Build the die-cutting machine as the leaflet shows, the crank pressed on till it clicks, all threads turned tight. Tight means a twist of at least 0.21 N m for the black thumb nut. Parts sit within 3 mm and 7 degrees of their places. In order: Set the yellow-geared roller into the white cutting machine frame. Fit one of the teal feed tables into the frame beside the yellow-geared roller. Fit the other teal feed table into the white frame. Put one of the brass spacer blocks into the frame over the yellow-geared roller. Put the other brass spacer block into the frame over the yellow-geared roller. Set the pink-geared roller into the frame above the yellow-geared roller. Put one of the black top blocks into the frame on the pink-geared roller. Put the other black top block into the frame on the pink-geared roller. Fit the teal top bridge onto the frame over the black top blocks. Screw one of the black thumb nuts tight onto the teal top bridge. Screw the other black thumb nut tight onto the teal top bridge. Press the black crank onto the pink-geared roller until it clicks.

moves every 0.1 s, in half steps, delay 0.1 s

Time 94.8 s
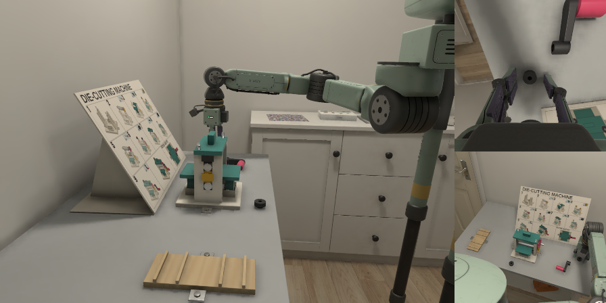C516 R489580522500600499478499402048e579525527

R499510501
hold
R500502500
hold
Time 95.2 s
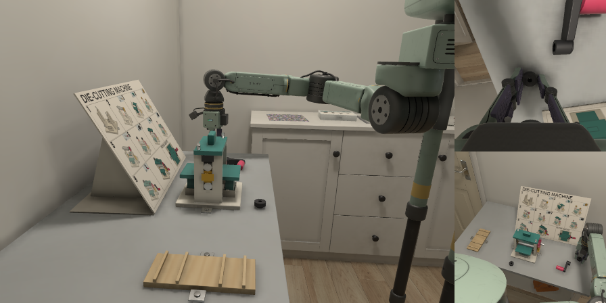C516 R489581522500600499478499402026e579525527

hold
hold
hold
hold
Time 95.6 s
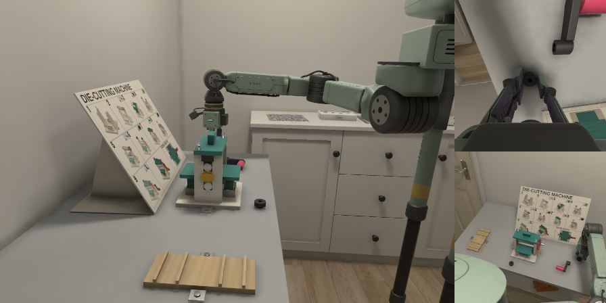C516 R489581522500600499478499402026e579525527

R501480496
R504460487500496500500
R505450467500474500500
R508452446500450500500
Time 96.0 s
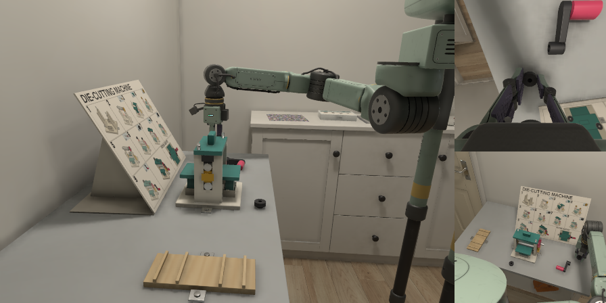C516 R490574518500600499486499401026e579522527

R509452430500436500500
R510450423500434500500
R511448419500432500500e488466492
R513446417499430499500e487450488
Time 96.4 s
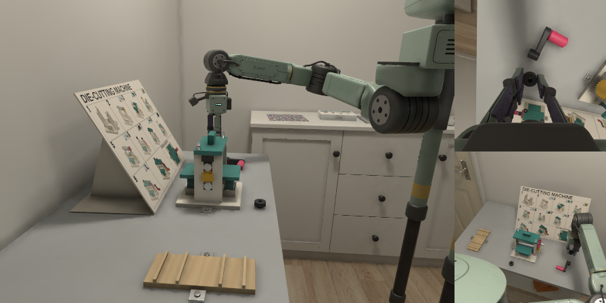C516 R492561500500600500542500409026e578516526

R513446420499434499500
R511446419499432499500e484456485
R510450420499434499500e482450481
R513448417499432499500
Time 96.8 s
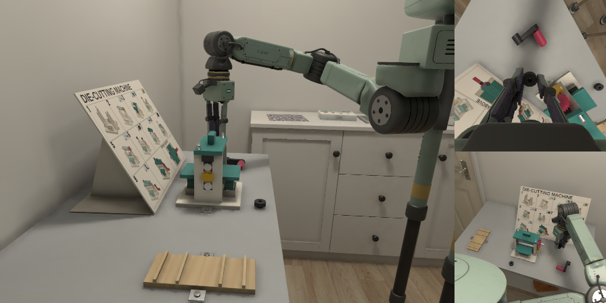C516 R494551484500600500578500437026e574505522

R511448419500434500500
R511448422500432500500
R512450424499434499500
R510456429499436499500
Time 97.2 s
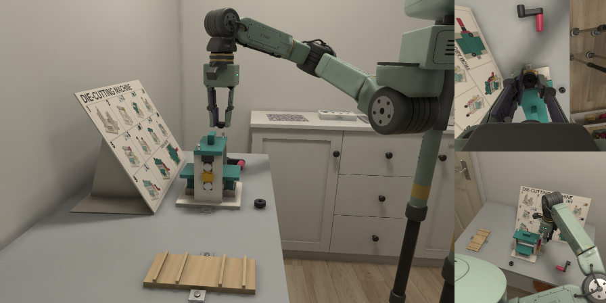C516 R497540466500600500599500484026e567501518

R507480444500452500500
R504504463500472500500
R502518480499486499500
R501522493
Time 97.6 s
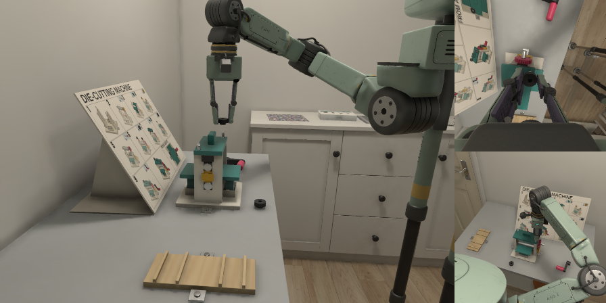C516 R498539457501600500600499510026e562502516

R501516499
R500510500
hold
hold
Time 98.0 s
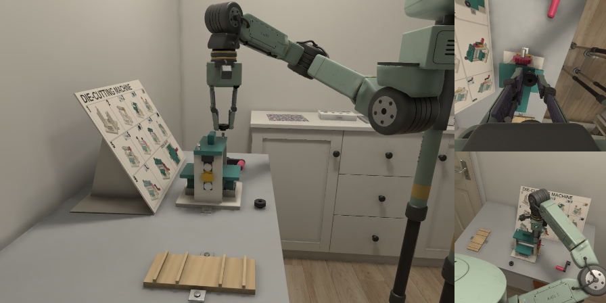C516 R498541457501600500600499509026e562503516

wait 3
R500502500
R499504501
R499508501
R500508500
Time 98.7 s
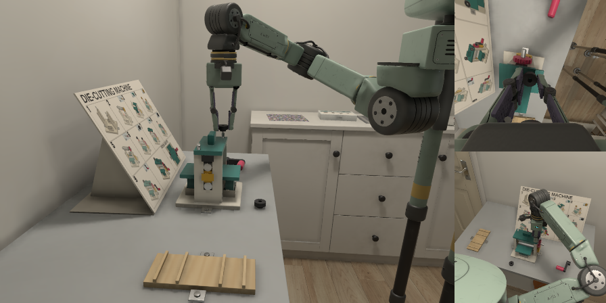C516 R498542457501600500600499509026e562504517

R501508499
R500510500e507490501
R500512500e511482499
R500508500e510482498
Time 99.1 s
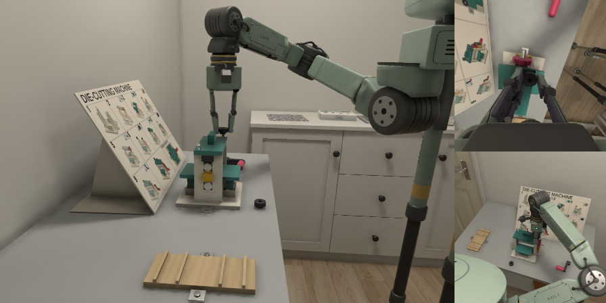C516 R498544457501600500600499509026e563502517

R499504501e508486500
hold
hold
hold
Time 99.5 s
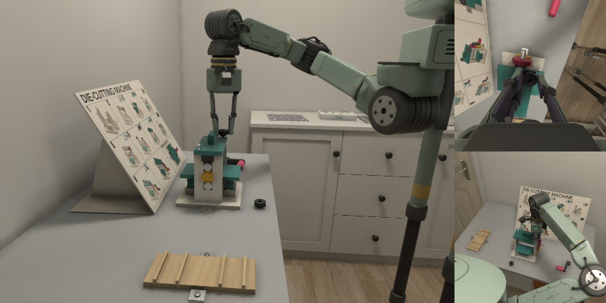C516 R498545457501600500600499509026e564500516

R500502500501546501500
R500502500501592501500
R500502500500608500500e515466492
R500502500500610500500e507488498
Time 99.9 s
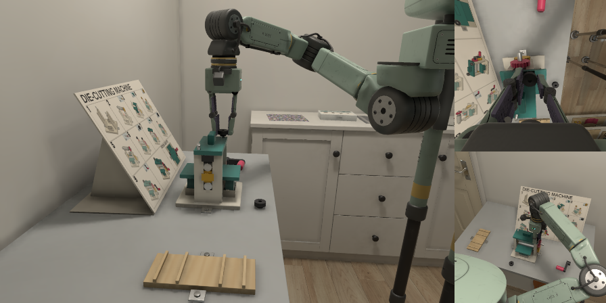C516 R498545457500600500594500465026e566494515

R500502500500610500500e500506503
R500502500500610500500e500504503
R500502500500608500500e501502501
R500502500500610500500e503498500
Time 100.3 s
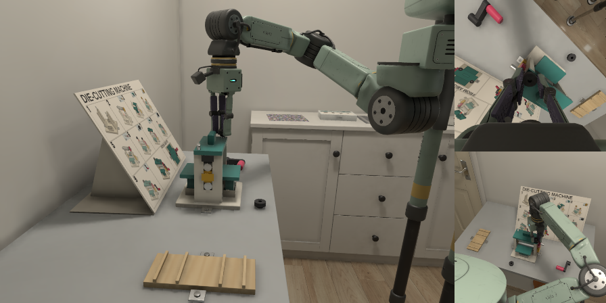C516 R498545457500600500537500407026e566495515

R501502501500610500500e501502501
R501502501499608499500e500500500
R503502500499608499500e499506501
R501502499500610500500e501496499
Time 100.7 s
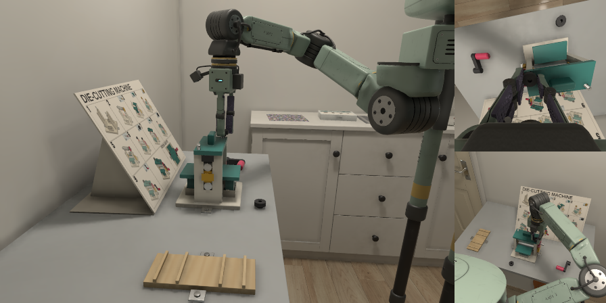C516 R498545457499600500447499415025e566495516

R501502499500610500490e497502500
R501502499499610499500e499504501
R501502499499610499500e497506500
R501502499499610499500
